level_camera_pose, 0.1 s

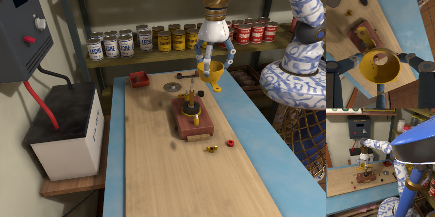R 139 331 661, 1 100 0, 60 0 -80, 79, tips 0 -48 146, 41 24 146, -40 23 146. Base. Camera 593, -3 60 80, 100 5 0
R535583415501600500560500420079t500500500i500500500m500500500 B500500500

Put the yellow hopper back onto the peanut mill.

R524581419500600500561500421064t500523495i471482491m528483491
